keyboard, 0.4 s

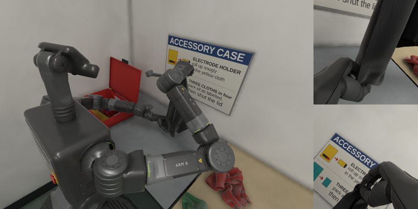R 143 288 708, 35 67 66, 31 -74 59, 0, tips 16 43 122, 22 58 125, 4 59 125, -13 54 122, -27 56 109. L 102 663 708, 47 64 -60, -79 0 -62, 0, tips 15 -43 122, 20 -57 125, 4 -57 124, -13 -54 122, -28 -56 109. Base. Camera 1559, 3 55 83, 100 -5 0

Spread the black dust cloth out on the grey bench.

R> x1 L> thumb 1 -1 0 index 1 1 0 middle 0 1 0 ring 0 1 0 little 0 1 0
